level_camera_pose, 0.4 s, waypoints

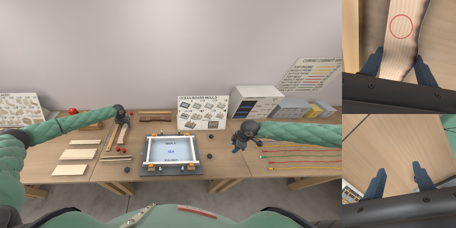R 412 691 358, 0 100 0, -36 0 -93, 51. L -403 810 620, 0 100 0, 100 0 3, 58. Base. Head 0 46. Camera 832, 0 72 69, 100 0 0
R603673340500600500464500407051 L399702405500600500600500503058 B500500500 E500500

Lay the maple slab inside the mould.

L401698404500600500600500501048 E500499
